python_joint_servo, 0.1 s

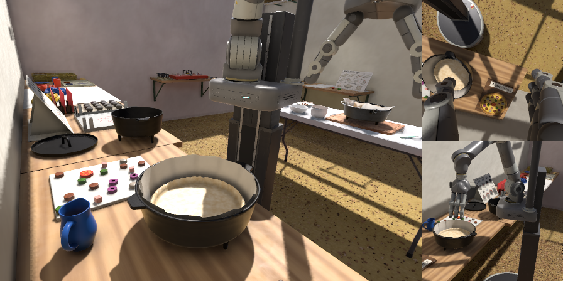R joints -31 17 32 99 -32 78 -46, 329 435 404, 0 0 -100, 0 100 0, 152, tips 0 -92 176, 30 90 178, 0 90 178, -30 90 178. Torso joints 836. Base. Camera 872 506 439, -73 -58 -35, -63 77 5
arm.servo_j([-0.547, 0.294, 0.563, 1.737, -0.557, 1.370, -0.799])
arm.gripper.move(0.152)
arm.move_thumb(0.000, -0.092, 0.176)
arm.move_index(0.030, 0.090, 0.178)
arm.move_middle(0.000, 0.090, 0.178)
arm.move_ring(-0.030, 0.090, 0.178)
torso.move(0.836)
base.move(0.000, 0.000, 0.000)

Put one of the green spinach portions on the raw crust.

arm.servo_j([-0.548, 0.295, 0.563, 1.736, -0.558, 1.370, -0.799])
base.move(0.000, 0.000, -0.074)
